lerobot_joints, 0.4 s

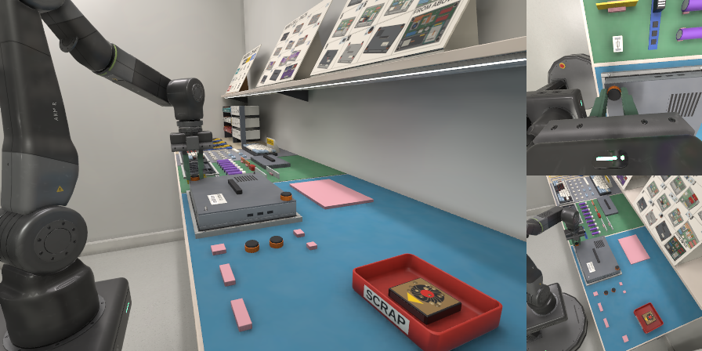R joints -49 14 97 0 69 137, 357 240 63, 0 0 -100, 100 3 0, 25. Torso joints 257. Base. Camera 321 -582 256, 27 93 -24, 96 -29 -3
{"j1.pos": -48.7, "j2.pos": 14.4, "j3.pos": 96.9, "j4.pos": 0.1, "j5.pos": 68.7, "j6.pos": 137.1, "grip.pos": 22, "t1.pos": 256.5, "forward.pos": 0.0, "left.pos": 0.0, "turn_left.pos": 0.0}

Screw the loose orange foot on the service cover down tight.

{"j1.pos": -48.6, "j2.pos": 14.4, "j3.pos": 96.9, "j4.pos": 0.1, "j5.pos": 68.7, "j6.pos": 168.0, "grip.pos": 18, "t1.pos": 256.5, "forward.pos": -0.1, "left.pos": 0.0, "turn_left.pos": 0.0}
